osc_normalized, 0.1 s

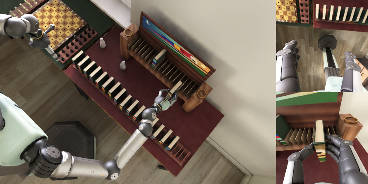R 775 -431 306, 92 -2 -40, -2 -100 1, 20, tips 0 -23 144, 23 14 147, 0 14 146, -23 14 146. L 435 188 507, 0 0 -100, 0 -100 0, 126, tips 0 76 145, 23 -74 147, 0 -74 147, -23 -74 147. Base. Camera 302 -487 1552, 26 16 -95, 67 -74 6

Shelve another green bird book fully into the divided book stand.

[0.020, 0.001, -0.001, 0.000, 0.000, 0.000, 0.92, 0.000, 0.000, 0.000, 0.000, 0.000, 0.000, 0.000, 0.000, 0.000, 0.000, 0.000, 0.000, 0.000, 0.000, 0.000, 0.000, 0.000, 0.000, -1.00, 0.000, 0.000, 0.000, 0.000, 0.000, 0.000, 0.000, 0.000, 0.000, 0.000, 0.000, 0.000, 0.000, 0.000, 0.000]
